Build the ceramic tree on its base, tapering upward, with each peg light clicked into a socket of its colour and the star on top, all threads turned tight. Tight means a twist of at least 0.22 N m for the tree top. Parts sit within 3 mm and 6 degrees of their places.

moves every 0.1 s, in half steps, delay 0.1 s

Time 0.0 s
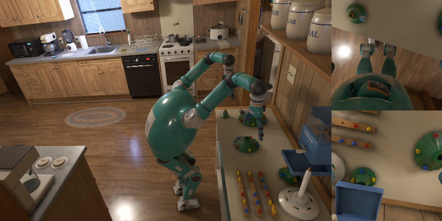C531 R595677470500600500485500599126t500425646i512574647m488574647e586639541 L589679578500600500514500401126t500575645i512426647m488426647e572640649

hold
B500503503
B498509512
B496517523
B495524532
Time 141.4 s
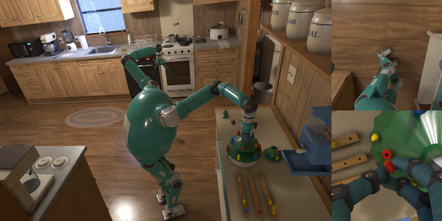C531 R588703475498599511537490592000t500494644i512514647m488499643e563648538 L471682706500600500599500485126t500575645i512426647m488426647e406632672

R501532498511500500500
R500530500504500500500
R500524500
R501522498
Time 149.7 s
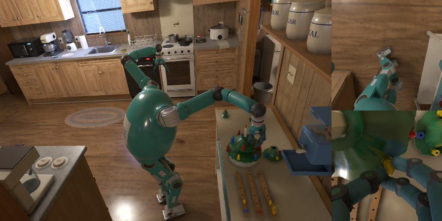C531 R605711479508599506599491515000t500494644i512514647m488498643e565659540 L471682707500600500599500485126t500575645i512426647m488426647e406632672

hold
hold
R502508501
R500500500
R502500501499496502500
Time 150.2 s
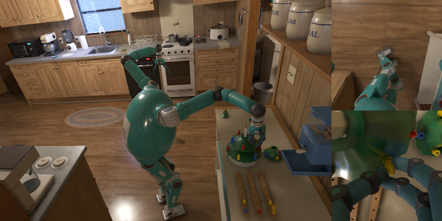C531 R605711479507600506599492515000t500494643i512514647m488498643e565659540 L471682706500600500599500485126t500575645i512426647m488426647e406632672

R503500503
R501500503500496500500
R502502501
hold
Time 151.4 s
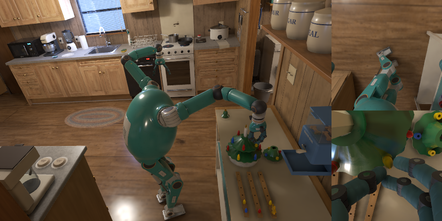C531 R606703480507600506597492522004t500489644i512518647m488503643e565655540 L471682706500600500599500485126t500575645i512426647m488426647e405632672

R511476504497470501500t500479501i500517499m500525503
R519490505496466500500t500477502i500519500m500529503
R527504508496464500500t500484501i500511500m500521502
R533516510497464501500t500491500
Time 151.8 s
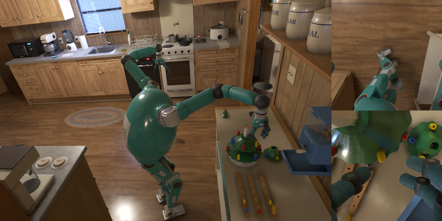C531 R609701481505600504590494543049t500467646i512535647m488530647e565654538 L471682706500600500599500485126t500575645i512426647m488426647e406632672

R536522511497464501500
R538524512498466499500
R538524512496464499500
R536524511496464500500m500501500
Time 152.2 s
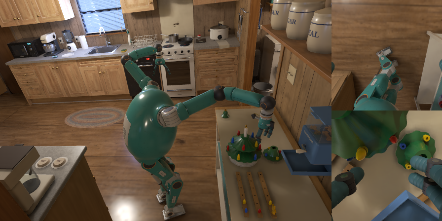C531 R618707484503600503573495569056t500463645i512536647m488535647e566657536 L471682706500600500599500485126t500575645i512426647m488426647e406632672

R536526511497464501500
R538526512497464501500
R538524512497464501500
R538524512497466501500
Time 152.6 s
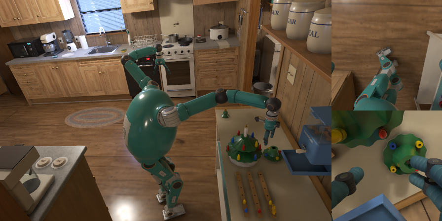C531 R626712486501600502552498586056t500463645i512536647m488536647e568661532 L471682706500600500599500485126t500575645i512426647m488426647e406632672

R536524511498466499500
R536524511498464499500
R536526511497464501500
R534536511499468502500
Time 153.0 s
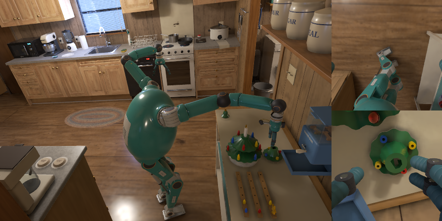C531 R633717488500600501530499595056t500463645i512536647m488536647e570664526 L471682706500600500599500485126t500575645i512426647m488426647e406632672

R529544509499474502500
R519538505500484500500
R507528503
R502516501500498500500
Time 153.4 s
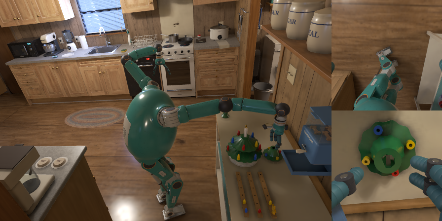C531 R637725490499600501517499598056t500463645i512536647m488536647e571669522 L471682706500600500599500485126t500575645i512426647m488426647e406632672

hold
hold
hold
R500514500t500505500i500495500m500495500
R500528500
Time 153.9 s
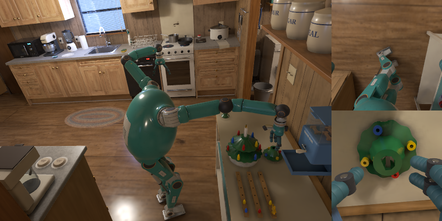C531 R638726490499600501517499599056t500463645i512536647m488536647e571670522 L471682706500600500599500485126t500575645i512426647m488426647e406632672

R498532499t500505500i500495500m500495500
R498528499t500505500i500494500m500495500
R500520500t500505500i500494500m500495500
R500512500t500505500i500494500m500495500
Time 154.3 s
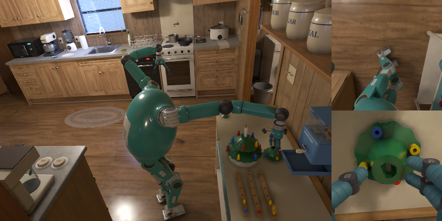C531 R637733490499600501517499599041t500470645i512528647m488529647e571673522 L471682706500600500599500485126t500575645i512426647m488426647e406632672

Rt500505500i500494500m500495500
R500502500t500500501i500499500m500495500
Rt500505499i500496499m500496499
Rt500515495i500489497m500490497
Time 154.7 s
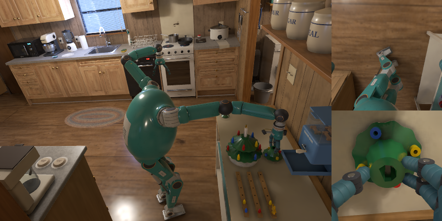C531 R637733490499600501517499599036t500472646i512525647m488525647e571674522 L471682706500600500599500485126t500575645i512426647m488426647e406632672

Rt500523491i500483494m500484494
R500500500t500524491i500482494m500483494
R500494500t500524491i500481494m500482494
R500486500
R500470500
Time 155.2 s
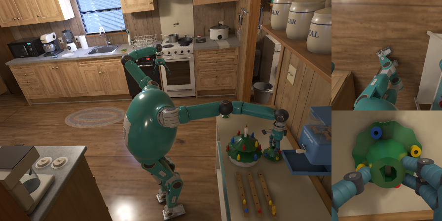C531 R637732490499600501517499599033t500474645i512524646m488524646e571673522 L472682706500600500599500485126t500575645i512426647m488426647e406632672

R500452500499502497500
R500436500501512498500
R497430501500522500500
R494434500500530500500
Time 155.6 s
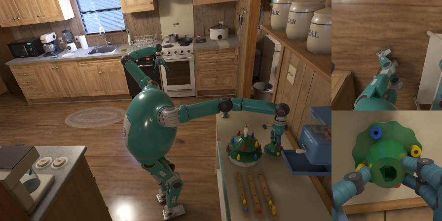C531 R637718490499600501528500596033t500474645i512524646m488524646e571667522 L471682706500600500599500485126t500575645i512426647m488426647e406632672

R487440501500536500500
R482444502500536500500
R480444503500536500500
R476446502499538502500
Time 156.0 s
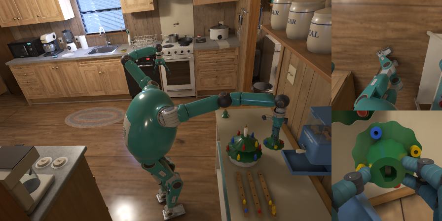C531 R634708490500600501550500587033t500474645i512524646m488524646e569660525 L471682706500600500599500485126t500575645i512426647m488426647e406632672

R474446501499538502500
R473448503500536500500
R471448502500536500500
R471446502502538501500
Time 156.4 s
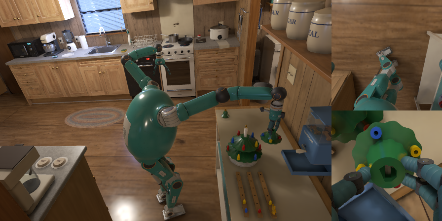C531 R628696490500600500572500569033t500474645i512524646m488524646e567654529 L471682706500600500599500485126t500575645i512426647m488426647e406632672

R474446501502538501500
R474448501499536502500e484460509
R471448502499536502500e479452511
R471448504500538500500e478456513
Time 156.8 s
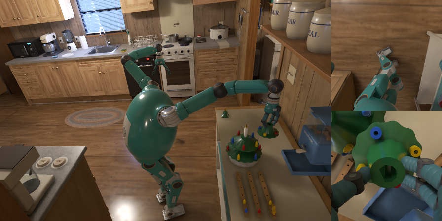C531 R623685491499600500589500547033t500474645i512524646m488524646e564645532 L472682706500600500599500485126t500575645i512426647m488426647e406632672

R470450501500538500500e477454511
R470454501500536500500e479460511
R467456503500536500500e475458510 Le501498498
R465458502500536500500e476462512
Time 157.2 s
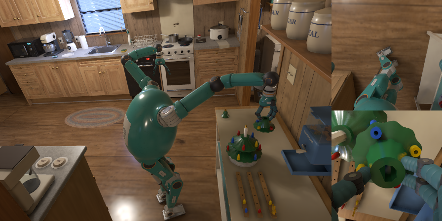C531 R616674491500600500598500520033t500474645i512524646m488524646e559636534 L472682706500600500599500485126t500575645i512426647m488426647e405632671

R463464503499536502500e477470515
R459466502499538502500e475468516
R456474505500538500500e474472524
R449484505500536500500
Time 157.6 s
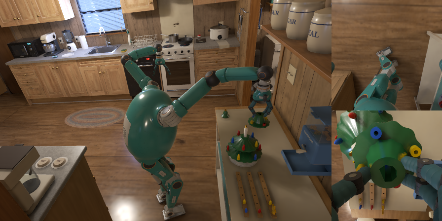C531 R607668491500600500600500492033t500474645i512524646m488524646e554630539 L471682706500600500599500485126t500575645i512426647m488426647e406632671

R447492504500536500500
R447500504499534502500
R452502503499530502500
R465506502500522500500
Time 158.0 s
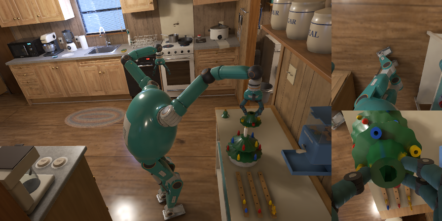C531 R595667492500600500594500465033t500474645i512524646m488524646e550630546 L471682706500600500599500485126t500575645i512426647m488426647e406632671

R480510501502512501500
R492506499
R498502499499502502500
hold
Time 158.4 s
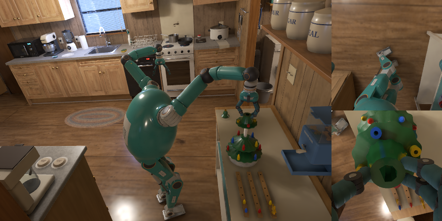C531 R593669492499600500592501462033t500474645i512524646m488524646e549631548 L472682706500600500599500485126t500575645i512426647m488426647e406632671

hold
R500506500
R501516498500498500500
R501524498e500506506
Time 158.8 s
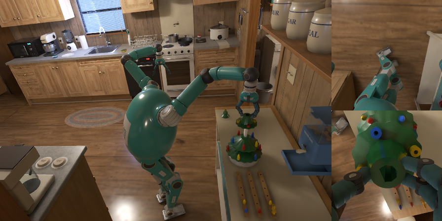C531 R593671492499600500592501462033t500474645i512524646m488524646e550632549 L471682706500600500599500485126t500575645i512426647m488426647e406632671

R500528500e498508510
R499528502e501510509
R500530500
R500540500500498500500
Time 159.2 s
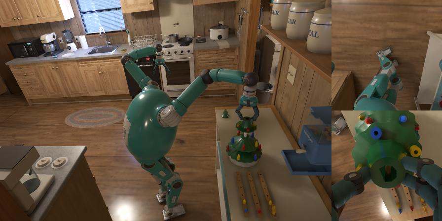C531 R593678492499600500593501462033t500474645i512524646m488524646e550634550 L471682706500600500599500485126t500575645i512426647m488426647e406632671

R500552500500496500500
R500552500500496500500
R500544500
R499532502501498498500
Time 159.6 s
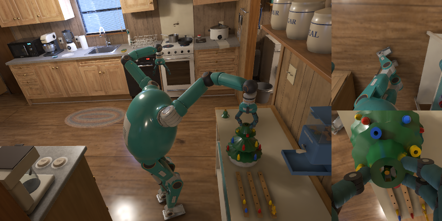C531 R593688492499600500593501464033t500474645i512524646m488524646e552639553 L471682706500600500599500485126t500575645i512426647m488426647e406632671

R500520500
R500508500
hold
hold
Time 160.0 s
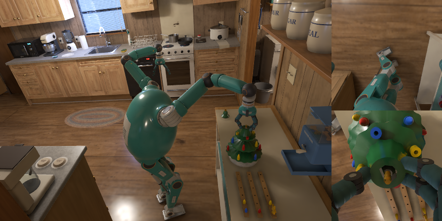C531 R593690492500600500594500465034t500474645i512525647m488525646e552640553 L471682706500600500599500485126t500575645i512426647m488426647e406632671

Rt500518494i500486496m500487497
R500500500t500506498i500495499m500495499
R500498500t500499500i500501500m500501500
R500494500t500498500i500502500m500502500
R500484500t500497500i500503500m500503500
R501472498t500497500i500503500m500503500e493484495
R499460487500504500500i500503500e496474482
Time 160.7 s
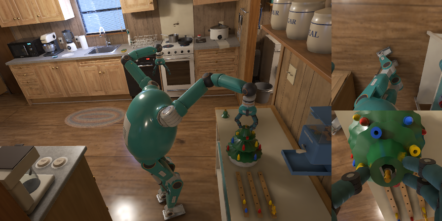C531 R593687492500600500594500465041t500470645i512528647m488528647e552639553 L471682706500600500599500485126t500575645i512426647m488426647e406632671

R497456469500510500500i500503500m500503500e503474469
R493488440500514500500e518490458
R489526415500516500500t500499500e532504444
R489550404499516502500e536514437
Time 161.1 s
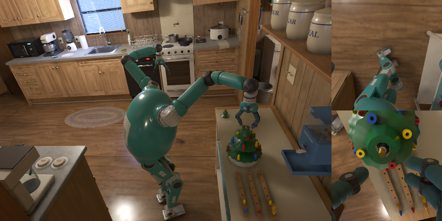C531 R592683483500600500591500458044t500469645i512530647m488530647e555636543 L471682707500600500599500485126t500575645i512426647m488426647e405631671

R491552405500514500500
R490550407500514500500
R488548406498514499500
R486550405498514499500
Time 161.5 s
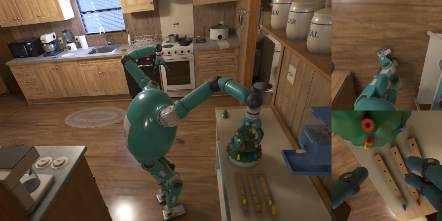C531 R590696460499600501585501447045t500468645i512531647m488531647e563640528 L471682706500600500599500485126t500575645i512426647m488426647e406632671

R489550404500516500500e519522420
R490550407500516500500
R488550406498514499500
R488550406498514499500
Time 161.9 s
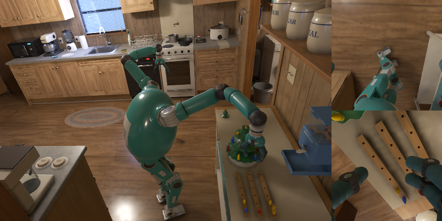C531 R588705441499600501579501438045t500468645i512531647m488531647e566646510 L471682706500600500599500485126t500575645i512426647m488426647e406632671

R489548404499516497500
R488550406501516498500
R488550406500514500500
R488550406498514499500
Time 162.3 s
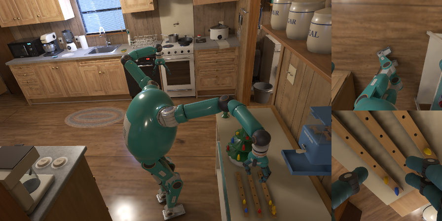C531 R585717418499600501570501429045t500468645i512531647m488531647e565655489 L471682706500600500599500485126t500575645i512426647m488426647e406632671

R489550409498514499500
R490550417498514499500
R492548429498512499500
R495540456
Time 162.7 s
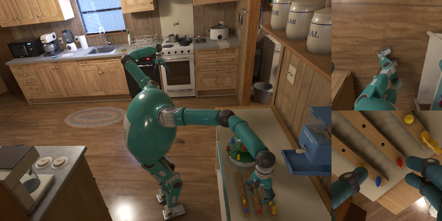C531 R583727402499600501564501423045t500468645i512531647m488531647e559665470 L471682706500600500599500485126t500575645i512426647m488426647e406632671

R498528482501502498500
R501516496
hold
hold
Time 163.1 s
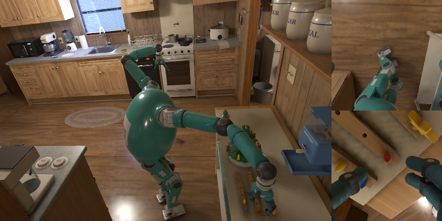C531 R583732398500600501562501422045t500468645i512531647m488531647e557668467 L471682706500600500599500485126t500575645i512426647m488426647e406632671

hold
R499514502t500505500i500495500m500495500
R499528502
R500532500i500495500m500495500
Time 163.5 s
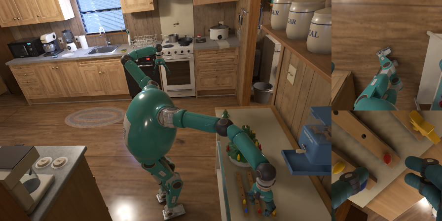C531 R582735398500600501562501422039t500472645i512528647m488527647e557669467 L471682706500600500599500485126t500575645i512426647m488426647e406632671

R500528500t500504500i500495500m500495500
R500520500t500504500i500495500m500495500
R500512500t500504500i500495500m500495500
Rt500504500i500495500m500495500
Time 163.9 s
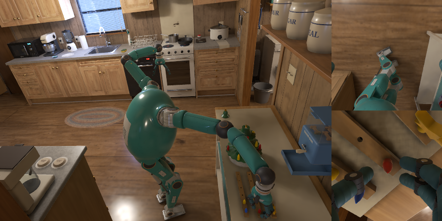C531 R582740398500600501562501422027t500477645i512521647m488521647e558672467 L471682706500600500599500485126t500575645i512426647m488426647e406632671

R500502500t500504500i500495500m500495500
Rt500504500i500495500m500495500
Rt500504500i500495500m500495500
Rt500504500i500495500m500495500
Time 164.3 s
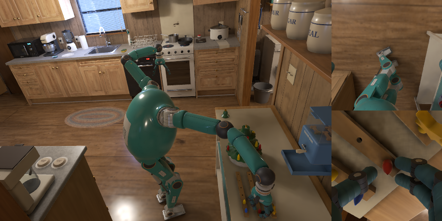C531 R582740398500600501562501422017t500482645i512515647m488515647e558672467 L471682706500600500599500485126t500575645i512426647m488426647e406632671

Rt500504500i500495500m500495500
Rt500504500i500495500m500495500
R499500502t500504500i500495500m500495500
Rt500504500i500494500m500495500
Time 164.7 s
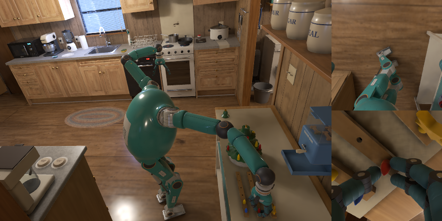C531 R582740398500600501562501422007t500486645i512511647m488510647e558672467 L471682706500600500599500485126t500575645i512426647m488426647e406632671

R497500501t500504500i500499500m500495500
R497500501t500501500i500497499m500499500
Rt500509496i500489495m500494497
Rt500518491i500481491m500487493
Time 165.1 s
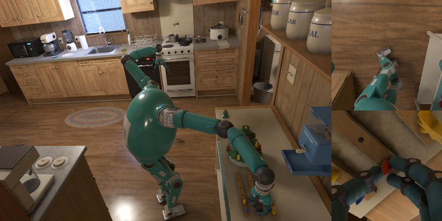C531 R582740398500600501562501422002t500489645i512511647m488504645e558672467 L471682706500600500599500485126t500575645i512426647m488426647e406632671

R499498502t500524486i500477488m500483490
R498488499t500521488i500476488m500488493
R500472500t500515492i500478490m500494497
R500448506500496500500t500508497i500482493m500500501
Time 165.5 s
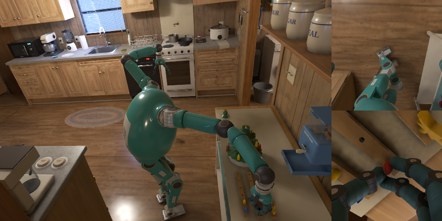C531 R582737398500600501562501422000t500492643i512512647m488498642e558670468 L472682706500600500599500485126t500575645i512426647m488426647e406632671

R503432520500492500500t500506498i500484494m500501502
R507432550500488500500e523444558
R510438576500484500500e533440585
R511444590500484500500t500511495i500483492m500497498e532446593
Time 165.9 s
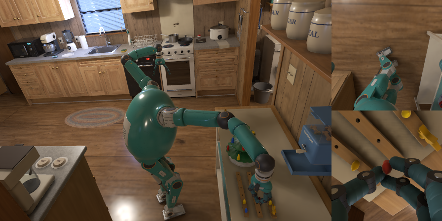C531 R584721411500600500570500429000t500490645i512511648m488499644e563659479 L471682706500600500599500485126t500575645i512426647m488426647e406632671

R511448591499484502500t500513493i500481491m500496497e525454595
R511448591499484502500t500516492i500479490m500494496
R513448592502484501500t500518491i500477489m500493496
R513448592502484501500t500519489i500475487m500492495
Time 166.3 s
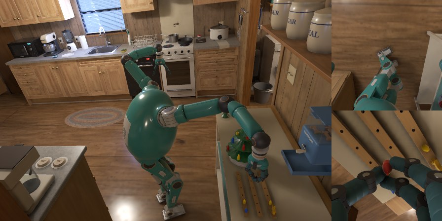C531 R586710431500600500578500437000t500491644i512511648m488497642e566649500 L471682706500600500599500485126t500575645i512426647m488426647e406632671

R511450591501484503500t500520489i500474486m500491495
R511450591501484503500t500515493i500478489m500495498
R511450591500484500500t500508496i500482492m500500501
R511448591500484500500t500506498i500484493m500502501e480466582
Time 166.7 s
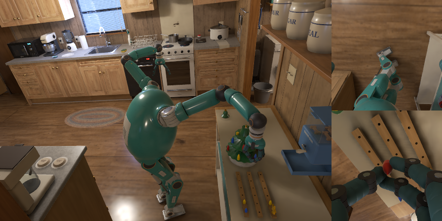C531 R588699451500600500585500447000t500490644i512511648m488498643e565643519 L471682706500600500599500485126t500575645i512426647m488426647e406632671

R511448591502484501500t500507497e474468576
R513448592502484501500e475476574
R513450592502484501500i500485493e472480571
R511456585499486502500e471482562 Le500498500
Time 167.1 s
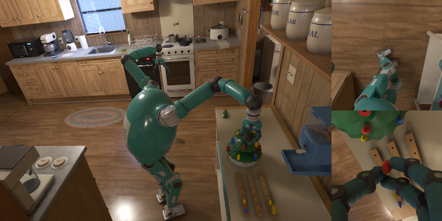C531 R590689468500600500590500457000t500490645i512511648m488499643e559637535 L471682706500600500599500485126t500575645i512426647m488426647e405631672

R510462572500488500500
R506482551502490501500
R503498527
R502508511
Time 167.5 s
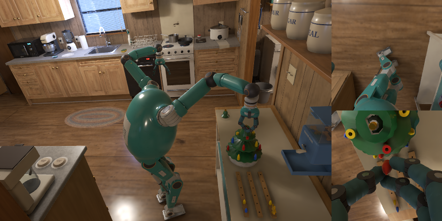C531 R591684480500600500593500463000t500490645i512511648m488499643e555635543 L471682706500600500599500485126t500575645i512426647m488426647e406631671

hold
hold
hold
R501508498504498501500
R503520497507498505500
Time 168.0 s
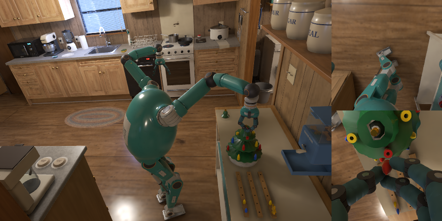C531 R592685480499600501593501463000t500490645i512511648m488499643e555636543 L471682706500600500599500485126t500575645i512426647m488426647e405631671

R503532497509500505500
R503538497507500503500
R501534498504500501500
R500526500
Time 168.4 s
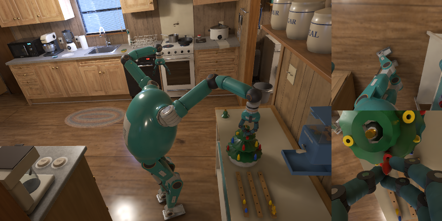C531 R592692480496600506593506464000t500490645i512511648m488499643e558639541 L472682706500600500599500485126t500575645i512426647m488426647e405631671

R500522500
R500522500
R500524500t500510496i500482492m500498499
R500524500t500512495i500480491m500496498
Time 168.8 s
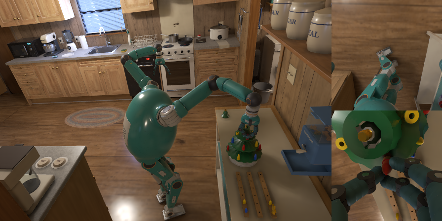C531 R592696480497600506593505464000t500490644i512511647m488499643e559640541 L471682706500600500599500485126t500575645i512426647m488426647e405631671

Rt500515493i500479489m500494497
Rt500519490i500480491m500493496
Rt500521488i500478490m500492495
Rt500522488i500476490m500492495
